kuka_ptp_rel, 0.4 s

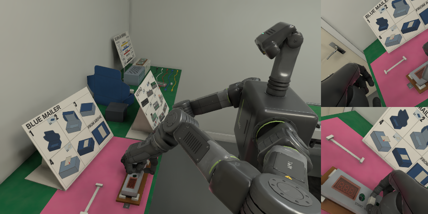R joints 61 10 -77 99 24 -95 79, 460 47 58, -1 0 -100, 100 -2 -1, 5, tips 15 32 124, 16 59 126, 6 45 63, -10 43 56, -22 42 51. L joints 128 68 -119 133 -112 69 -110, 404 250 232, 1 0 -100, -100 0 -1, 14, tips 17 -27 107, 17 -67 108, 6 -43 74, -10 -40 66, -21 -39 60. Torso joints 312. Base. Camera 291 784 726, 11 -89 -44, -98 -16 8

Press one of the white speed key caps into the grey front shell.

R: GRIP(8.9)
R: SET_thumb({thumb_x -1.4, thumb_y -11.6, thumb_z 2.7})
R: SET_index({index_x -2.7, index_y 12.7, index_z 3.3})
L: GRIP(14.1)
